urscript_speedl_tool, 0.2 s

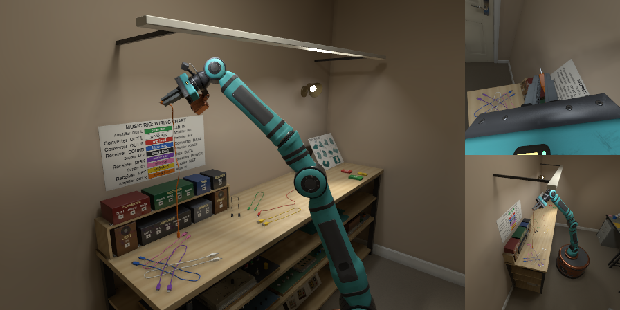R -257 62 1139, -87 49 -10, -43 -64 64, 10. Camera 733, 0 24 97, 100 1 0

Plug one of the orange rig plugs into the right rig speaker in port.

speedl(in_tool([-0.028, -0.022, -0.028, 0.00, 0.00, 0.00]), a=5)
rq_move(255)
